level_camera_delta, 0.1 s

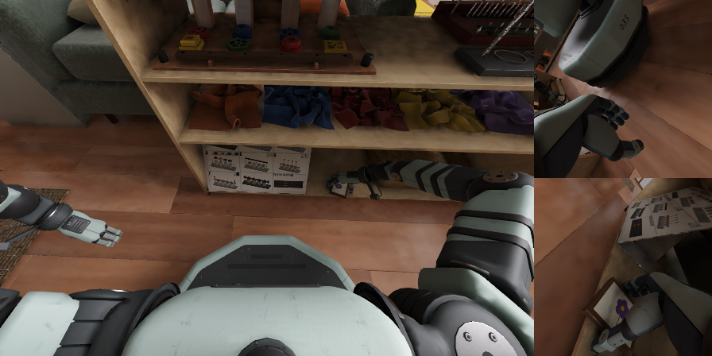R 317 678 382, 1 100 2, -92 0 39, 81, tips 12 -11 103, 18 88 105, 4 90 105, -11 90 102. L -468 525 128, -17 98 5, -95 -18 25, 36, tips 13 -15 104, 17 -64 105, 3 -64 105, -11 -64 102. Base. Head 0 57. Camera 741, 0 84 54, 100 0 0

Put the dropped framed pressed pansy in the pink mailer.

R500500500500500500498t500506501i500497500m500497500r500497500 L500500500500500500499t500500500i500500500m500499500r499500500 B500500500
